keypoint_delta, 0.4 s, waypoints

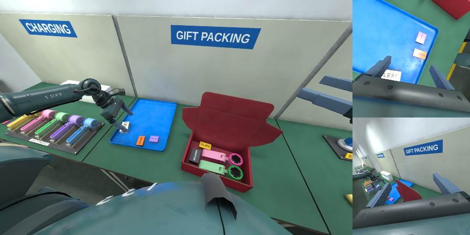R 328 141 242, -51 8 86, 86 1 51, 110. L -242 425 402, 43 90 0, 3 -1 -100, 102. Base. Camera 1353, 0 70 71, 100 0 0

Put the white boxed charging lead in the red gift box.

R500500500 L426518550502502505493500505 B500500500
